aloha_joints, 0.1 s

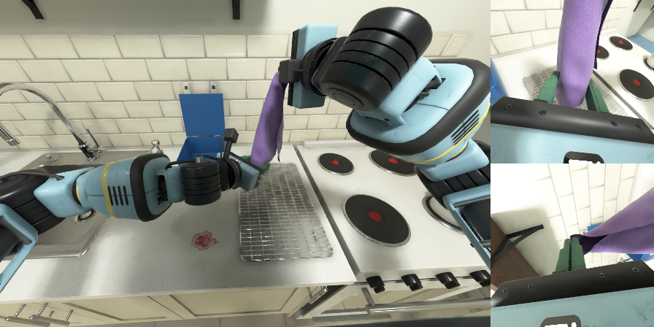R joints 101 30 -51 123 28 -92 147, 544 -107 1327, 96 17 -21, -21 -3 -98, 2. L joints 98 27 -86 118 23 -56 65, 512 -58 1101, 70 -61 -39, -67 -74 -4, 45. Torso joints 474. Base. Head -3 40. Camera 152 -4 1404, 76 -4 -64, -5 -100 0
[1.708, 0.466, -1.501, 2.068, 0.410, -0.973, 1.143, 0.41, 1.756, 0.524, -0.894, 2.139, 0.493, -1.613, 2.569, 0.02, 0.474, 0.000, 0.000, 0.000, -0.048, 0.700]

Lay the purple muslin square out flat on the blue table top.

[1.707, 0.466, -1.501, 2.068, 0.410, -0.973, 1.143, 0.32, 1.756, 0.523, -0.894, 2.139, 0.493, -1.613, 2.570, 0.00, 0.474, 0.000, 0.000, 0.000, -0.047, 0.700]
